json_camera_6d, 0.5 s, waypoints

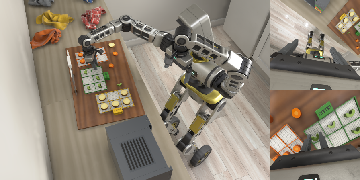R -249 -152 1761, 21 63 75, -10 77 -63, 26. L 182 -76 1219, 0 63 78, -64 -59 48, 110. Base. Camera 1330, 0 -63 -78
{"right": {"position": [-0.249, -0.152, 1.761], "rotation": [0.973, -0.061, -0.223, -0.095, 0.772, -0.628], "gripper": 0.026}, "left": {"position": [0.182, -0.076, 1.219], "rotation": [-0.766, 0.502, -0.402, -0.643, -0.594, 0.483], "gripper": 0.110}, "base": [0.000, 0.000, 0.000]}

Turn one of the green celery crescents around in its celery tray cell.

{"right": {"position": [-0.248, -0.138, 1.778], "rotation": [0.973, -0.064, -0.221, -0.092, 0.773, -0.628], "gripper": 0.023}, "left": {"position": [0.182, -0.076, 1.219], "rotation": [-0.766, 0.502, -0.402, -0.643, -0.594, 0.484], "gripper": 0.110}, "base": [-0.001, 0.000, 0.000]}
